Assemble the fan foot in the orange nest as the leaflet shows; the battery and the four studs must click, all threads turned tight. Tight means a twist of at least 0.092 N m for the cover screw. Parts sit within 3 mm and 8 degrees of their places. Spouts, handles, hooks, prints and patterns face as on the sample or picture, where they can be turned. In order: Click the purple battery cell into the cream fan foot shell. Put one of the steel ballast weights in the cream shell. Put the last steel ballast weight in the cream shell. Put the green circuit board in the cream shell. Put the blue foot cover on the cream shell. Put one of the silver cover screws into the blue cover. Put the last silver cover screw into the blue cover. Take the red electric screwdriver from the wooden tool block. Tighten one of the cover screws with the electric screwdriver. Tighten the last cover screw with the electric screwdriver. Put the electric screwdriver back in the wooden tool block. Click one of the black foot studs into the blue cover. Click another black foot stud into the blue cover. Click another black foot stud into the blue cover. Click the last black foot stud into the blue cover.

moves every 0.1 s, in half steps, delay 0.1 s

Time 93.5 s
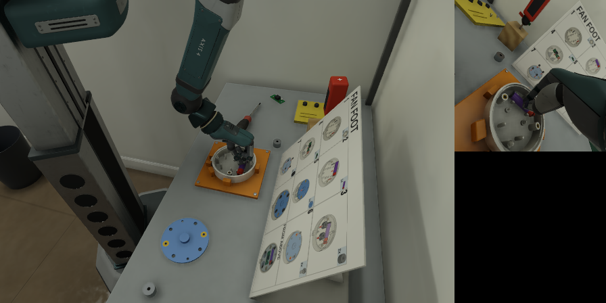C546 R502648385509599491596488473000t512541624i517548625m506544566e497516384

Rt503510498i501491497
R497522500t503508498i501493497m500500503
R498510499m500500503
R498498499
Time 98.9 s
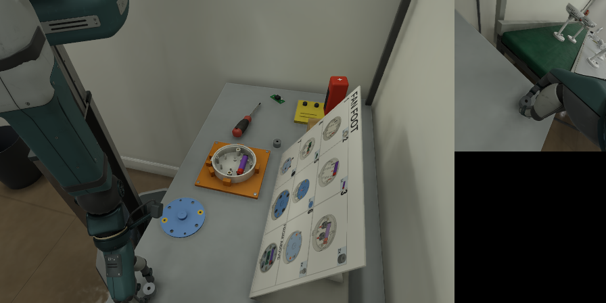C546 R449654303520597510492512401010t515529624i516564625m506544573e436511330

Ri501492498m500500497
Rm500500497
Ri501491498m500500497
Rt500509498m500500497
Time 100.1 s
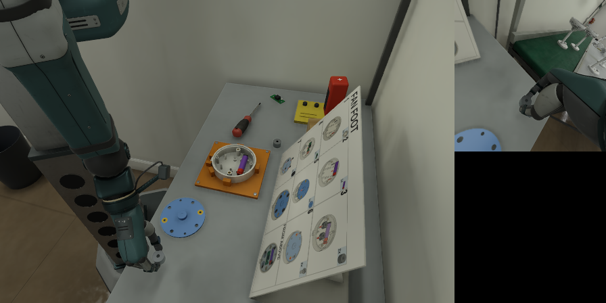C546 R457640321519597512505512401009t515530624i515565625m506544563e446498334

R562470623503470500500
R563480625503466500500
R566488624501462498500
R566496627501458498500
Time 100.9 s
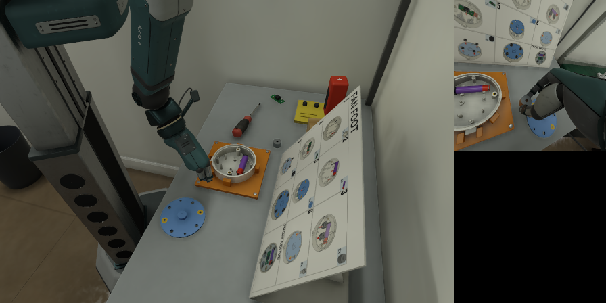C546 R479636368510598520553512416010t515530624i515565625m506545562e478500355

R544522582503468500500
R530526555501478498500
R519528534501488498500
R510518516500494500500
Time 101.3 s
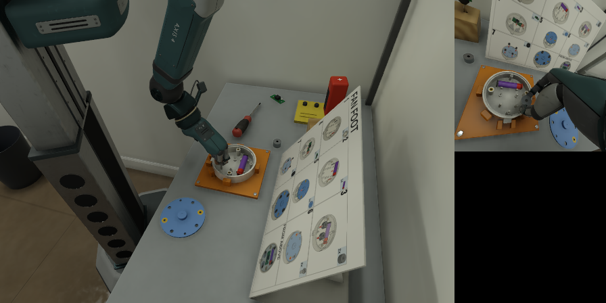C546 R486642383506597522569512429010t515530624i515565625m506545562e492507372

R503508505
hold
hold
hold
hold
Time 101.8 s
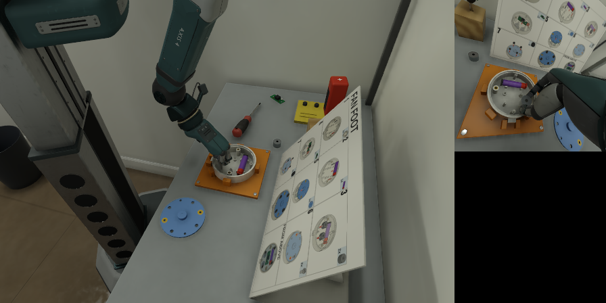C546 R487643384505597522570512430010t515530624i515565625m506545562e492508373

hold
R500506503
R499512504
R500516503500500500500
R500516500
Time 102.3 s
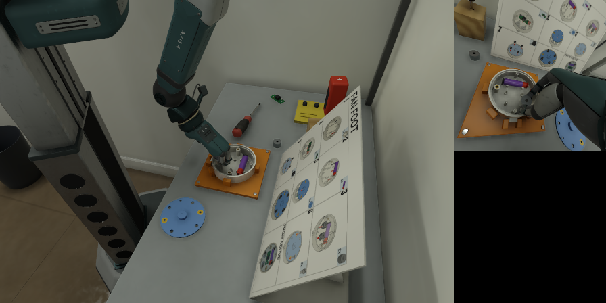C546 R486645384505597522570512430010t515530624i515565625m506545562e493510373

R500514500
R499510502t500506498i501493498
R500504500t500502499i500498499
Rt500499500i500501500
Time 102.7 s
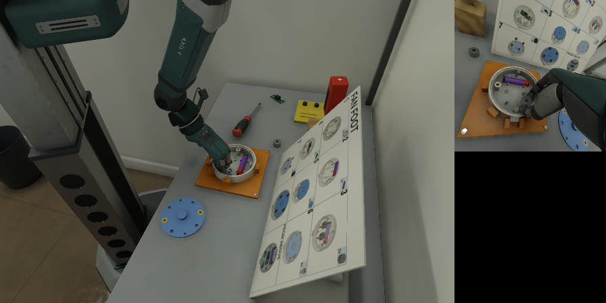C546 R486647384505597522570512430010t515530624i515565625m506545562e493512373

Rt500497500i500503500
hold
hold
hold
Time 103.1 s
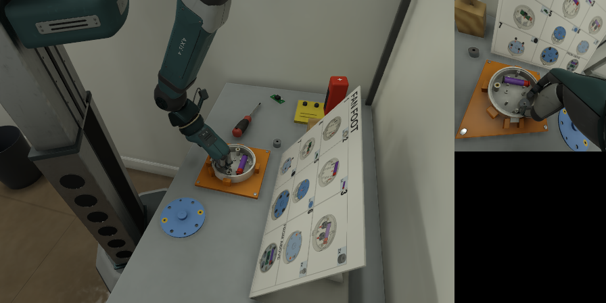C546 R486647384505597522570512430013t515528624i515568625m506545562e493512373

hold
R500484500t500498500
R502468501500498500500t500494500i500503500m500500502
R515458510496486502500i500504500m500499506
R535462521492470504500t500496501m500498507
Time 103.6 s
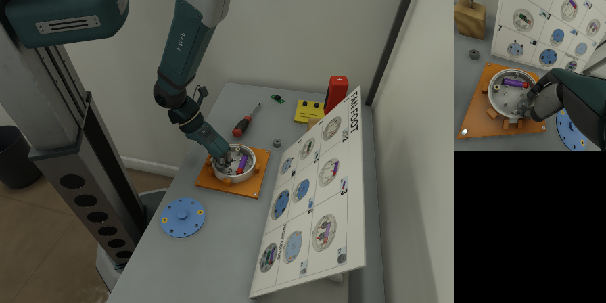C546 R487643384505597522571512431018t515524624i515569625m506545563e493507375

R554474532485454506500m500499508
R568490540481444508500m500500506
R574500545479438506500m500500502
R576506549478436505500m500500502
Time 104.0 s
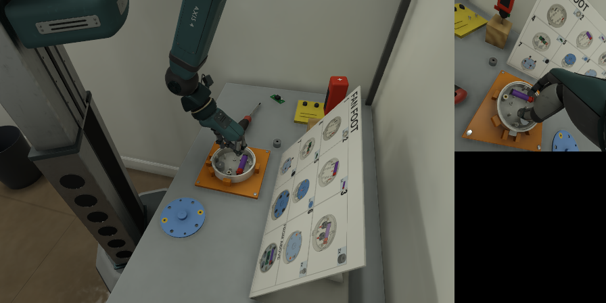C546 R498639390495599511590509457021t515521625i515572625m506543572e497499387

R577512551476436504500m500500502
R577516551475438502500
R576518552475440502500
R576520552475440502500
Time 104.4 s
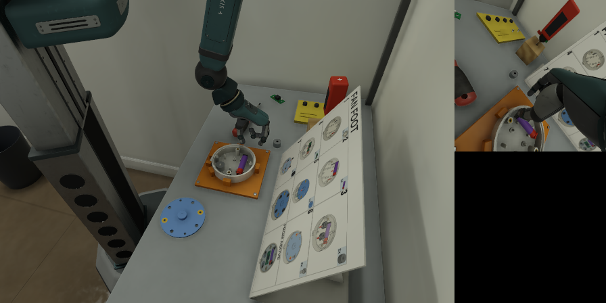C546 R513642399492599490600508499021t515522625i515572625m506543574e500499401

R569520549476446501500
R558518543480456499500
R541512532487470500500
R529508521490480500500
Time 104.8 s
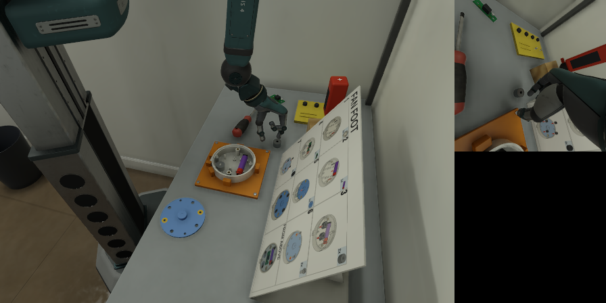C546 R527645407498596472594511533021t515522625i515572625m506543574e502502410

R514504511496490499500
R503502505498496499500
hold
hold
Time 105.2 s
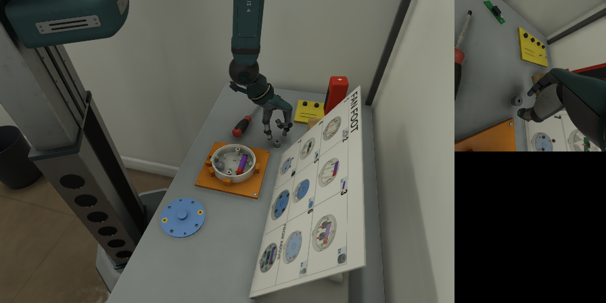C546 R529646409500595469591512539021t515522625i515572625m506543574e502503411

R500500500
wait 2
R502516501
R504530501
R503536500
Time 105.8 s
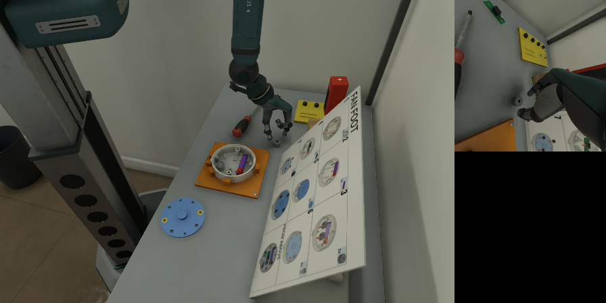C546 R530648409500595469591512539021t515522625i515572625m506543574e502506411

R502532501
R500518500
R500506500
hold
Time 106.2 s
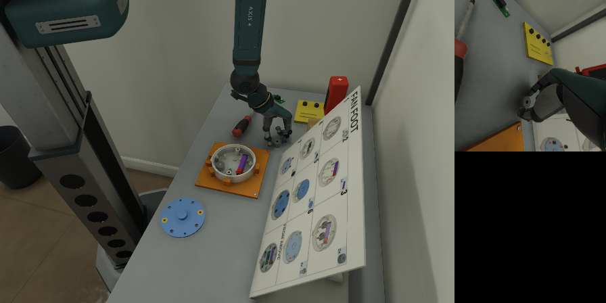C546 R530653409500595469591512539021t515522625i515572625m506543574e502510411

Rt500506500i500495500
hold
Rt500506500
Rt500505500i500495500
Rt500505500i500495500
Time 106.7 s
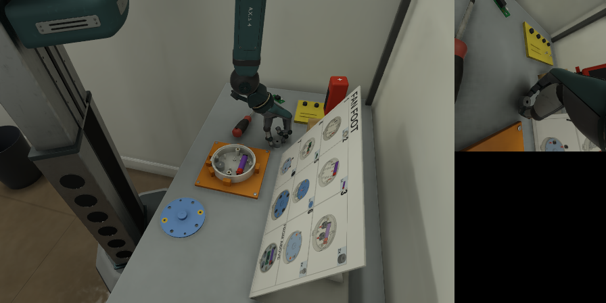C546 R530653409501595469591512539014t515527625i515568625m506543574e502511411

Rt500505500i500495500
Rt500502499i500498499
Rt500506498i501494498m500500498
Rt500510497i501491497m500500497
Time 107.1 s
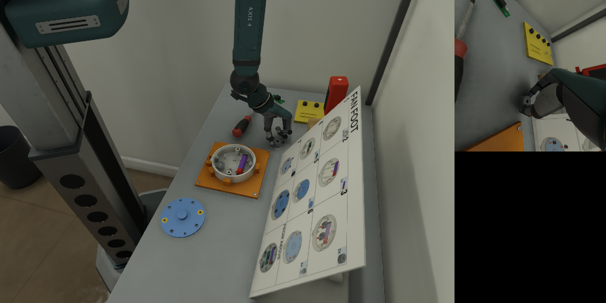C546 R530653409501595469591512539010t515529625i515565625m506543574e502511411

Ri501490497
Rt501511497m500500497
Rm500500497
Rm500500497
Rt501510497m500500497
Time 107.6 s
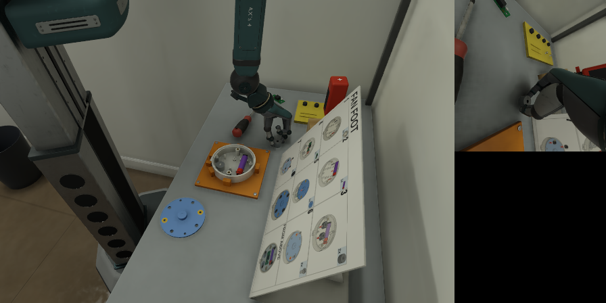C546 R530653409501595469591512539009t515530624i515565625m506543570e502511411

hold
R500498500m500500497
R500484500
R500466500m500500497
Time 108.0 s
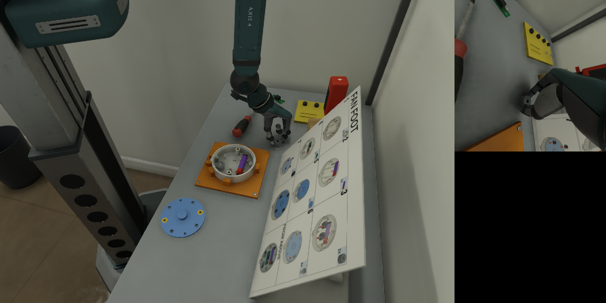C546 R530652409500595469591512539008t515531624i515565625m507543566e502510411

R493444496
R479430493500502500500
R453426482500506500500m500501499
R425436472500510500500
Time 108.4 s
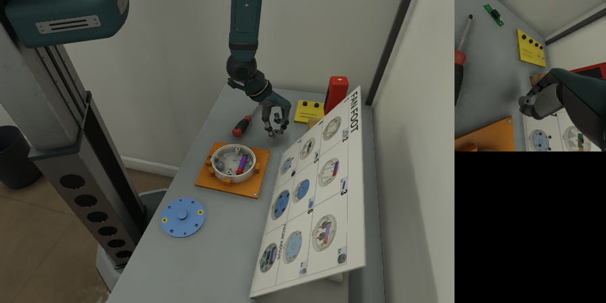C546 R525639408500595469592512537009t515531624i515565625m507544564e501496410

R402460461500512500500
R394482459499514502500
R392504458500516503500
R399518459499518502500
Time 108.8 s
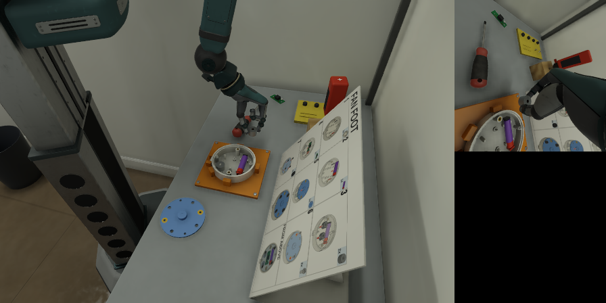C546 R505634400497595470595512528009t515531624i515565625m507544563e499493402

R416528464500516500500
R436532473500512500500
R461532484500508500500
R481530492499504502500
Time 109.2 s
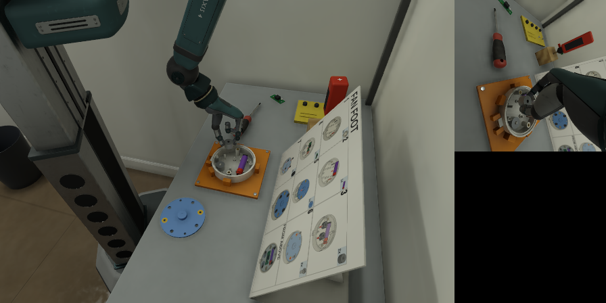C546 R491640395494595470597512519009t515531624i515565625m507544563e500504394

R494518495
hold
hold
R500500500
hold
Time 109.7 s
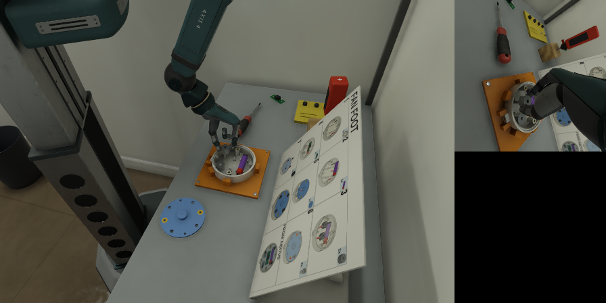C546 R490643394494595470597512519009t515531624i515565625m507544563e500507393

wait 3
R496504502
R492512501501502498500
R494516501
R497518500
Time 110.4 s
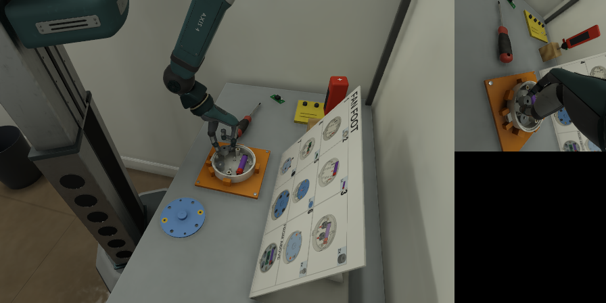C546 R489645395494595470598512518009t515531624i515565625m507544563e500509393

R500514500
R500510500t500507498i501492498
R500506500t500502500i500497500
Rt500499500i500501500
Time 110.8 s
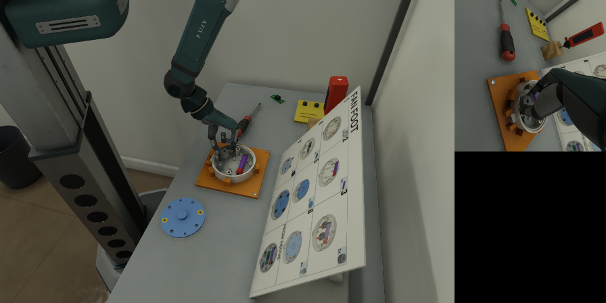C546 R489647395494595470598512518010t515530624i515565625m507544563e500512393

Rt500497500i500503500
hold
hold
Ri500499500
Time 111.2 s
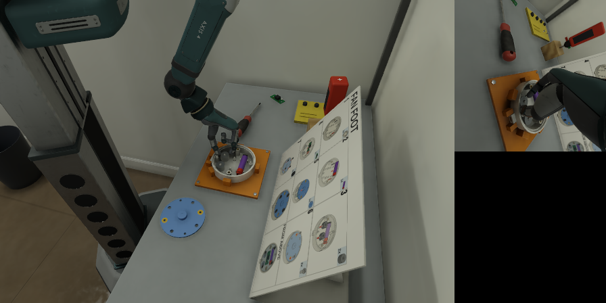C546 R489647395494595470598512518012t515529624i515568625m507544563e500512393

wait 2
R500482500t501497501
R503466505500498500500t500498501m500499511
R519460531501492498500i500499500m500499508
R537462562505484497500
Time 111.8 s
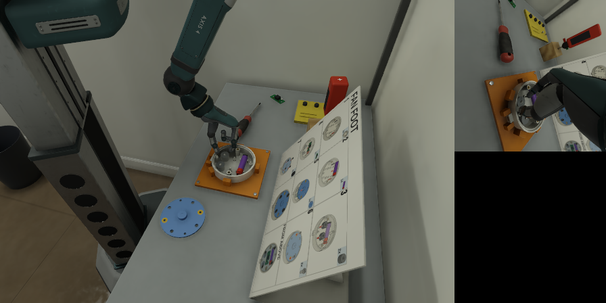C546 R490643395494595470597512519013t515527625i515567625m507543568e500506396

R557470588508480496500m500500502
R565478603510478498500m500500502
R569486608510480498500
R569494611513482497500m499501502
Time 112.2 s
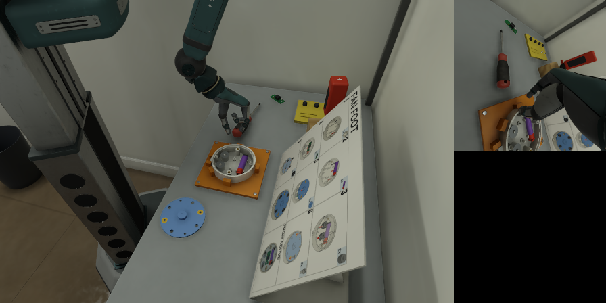C546 R500638411500597474595509531013t515527625i515567625m507543572e501499411

R571504613513486497500
R571510613511488499500
R569516611511490499500m500500501
R569520611511492499500
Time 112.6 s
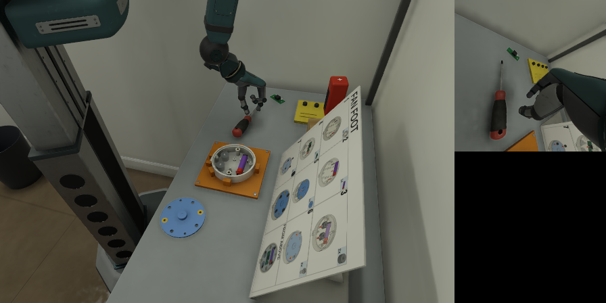C546 R514638433503598482591505542013t515527625i515567625m506544574e499497429

R569524611513494500500
R566526609512496502500
R559526598510498500500
R549522582508498499500
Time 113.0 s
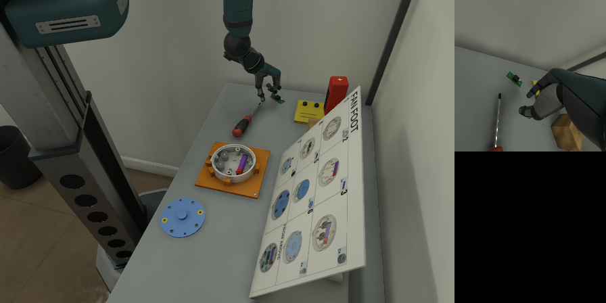C546 R530644458503600491588502547013t515527625i515567625m506543574e496503444

R534518559507500501500
R524512540
R512506520503500500500
hold
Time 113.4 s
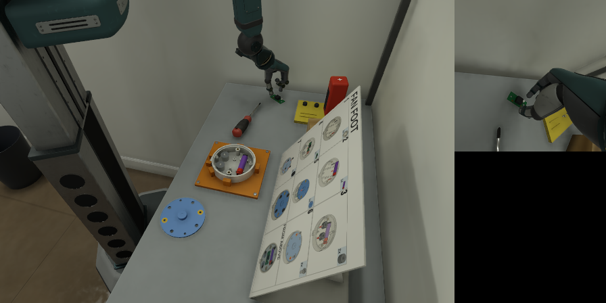C546 R537647469502600495588501547013t515527625i515567625m506543574e495508448

hold
hold
hold
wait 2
R504508501
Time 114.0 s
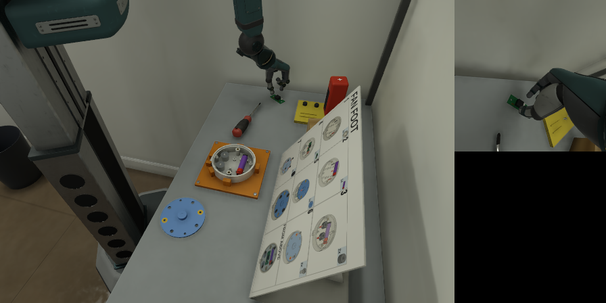C546 R537647470502600495588500547013t515527625i515567625m506543574e495508448

R509516502
R507524501
R504526501
R500526500
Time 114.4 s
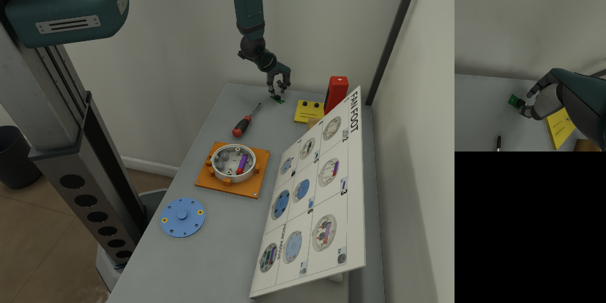C546 R538651470502600495588500547013t515527625i515567625m506543574e495511448

R500522500
hold
R500504500
hold
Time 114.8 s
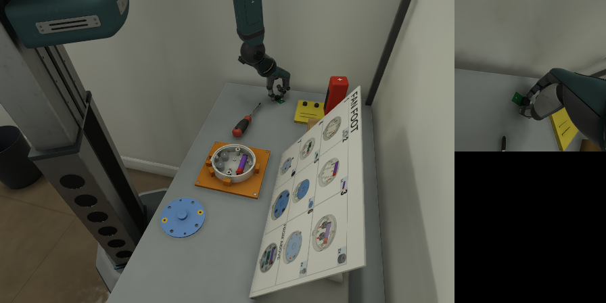C546 R538654470502600495588500547013t515527625i515567625m506543574e495516448

Rt500506499i500495500
hold
Rt500506500i500495500
Rt500504500i501495500
Rt500503500i501495500
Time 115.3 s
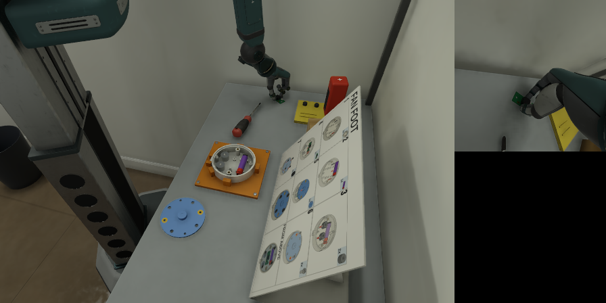C546 R538654470503600495588500547005t515533625i515562626m506543574e495516448

Rt500502499i500497499
Rt501506498i501494498m500500498
Rt501510497i501491497m500500497
hold
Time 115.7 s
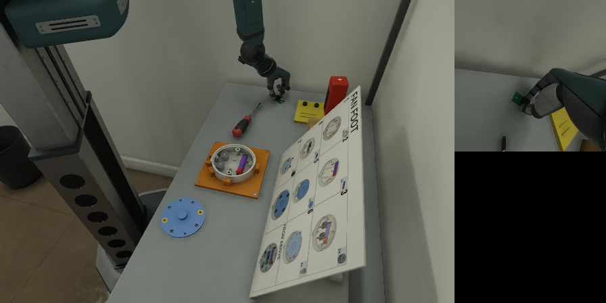C546 R538654470502600495588500547004t515533624i516560625m506544573e495516448

Rt501510497i502490497m500500497
Rt501510497m500500497
Rm500500497
Ri501490497m500500497
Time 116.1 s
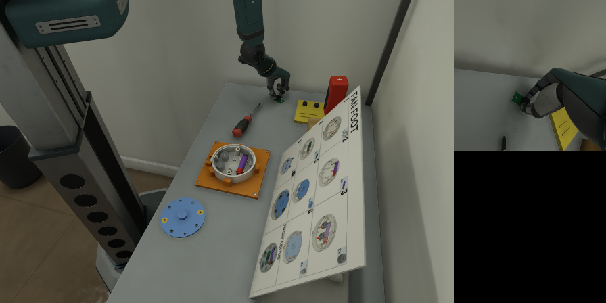C546 R538654470503600495588500547003t515534624i516560625m506544570e495516448

R500490500
R500472497m500500497
R491458480500504500500
R475452451502510501500m500500497
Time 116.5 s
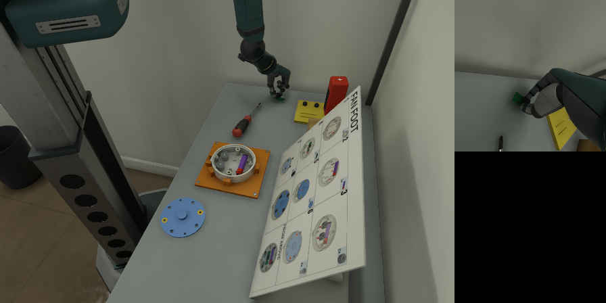C546 R538650469503600495589500546003t515534624i516560625m506544566e495511447

R458452422502516501500
R448456400502520501500m500501497
R441462386502524501500
R439466382502528501500
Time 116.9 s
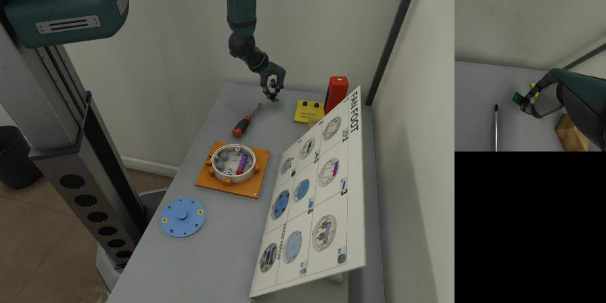C546 R529641453502600496593500536003t515534624i516560625m506544564e497502441

R439472379502530501500
R439480379502532501500
R438488377502534501500
R438494377502536501500
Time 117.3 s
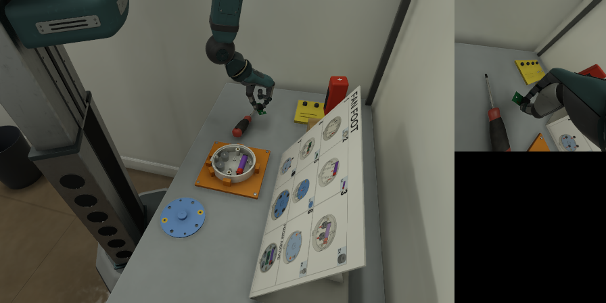C546 R515636427501600498599500512004t515534624i516560625m506545563e500496422

R437500375502540501500
R437508375502542501500
R439514382502542501500
R444516395500538500500
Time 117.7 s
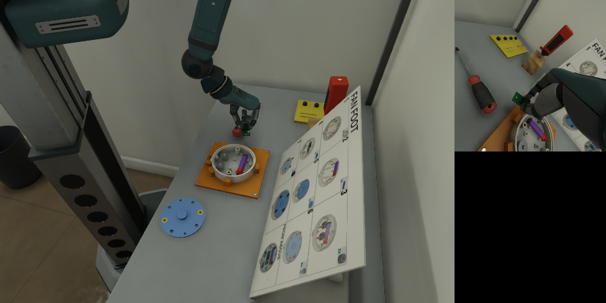C546 R502636403500600500599500484004t515534624i516560625m506545563e500500399

R453520409500534500500
R462526427500528500500
R475532448500520500500
R487536471
